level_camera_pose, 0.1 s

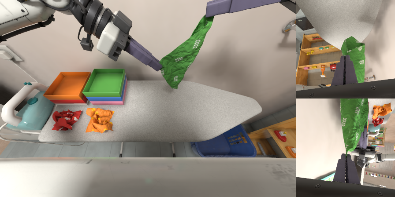R 147 67 300, -89 31 33, -35 0 -94, 3. L 29 200 273, 77 63 0, 0 0 100, 2. Base. Head 0 55. Camera 1342, 0 82 57, 100 0 0
R537517325411531533465500406003 L507550318577563500500500600002 B500500500 E500500

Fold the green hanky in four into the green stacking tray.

R539518325409531529470500405006 L504546319567574500500500600000
